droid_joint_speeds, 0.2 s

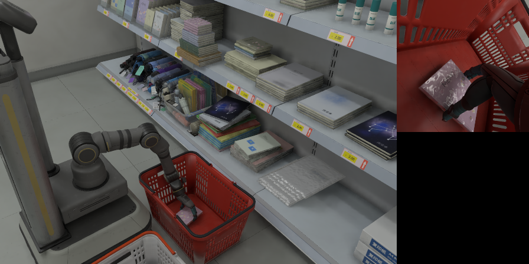R joints 12 87 7 78 -89 43 151, 449 -147 32, -6 -3 -100, 16 -99 2, 81, tips 12 -12 103, 18 85 105, 3 85 105. Torso joints 9. Base. Camera -290 -1175 1378, 51 65 -56, 79 -62 0

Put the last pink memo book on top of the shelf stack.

[0.00, -0.11, 0.00, 0.12, 0.00, 0.00, 0.01, 0.14, 0.000, 0.000, 0.000, 0.000, 0.000, 0.000, 0.000, 0.000, 0.000, 0.000, 0.000, 0.000, 0.00]
